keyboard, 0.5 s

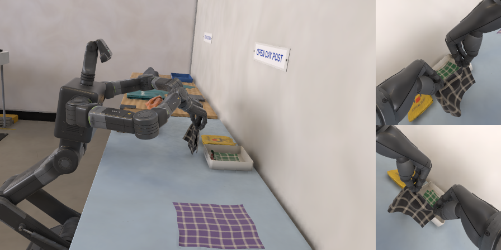R 98 480 1662, 15 96 22, 90 -22 38, 0, tips 15 39 125, 21 52 126, 4 49 125, -13 47 121, -28 49 109. L 91 481 1753, 18 97 -19, -95 22 20, 0, tips 15 -41 125, 21 -50 126, 4 -50 126, -12 -47 122, -28 -49 110. Base. Camera 674, 3 28 96, 100 -10 0

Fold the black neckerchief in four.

R> d1 r1 s1 L> r1
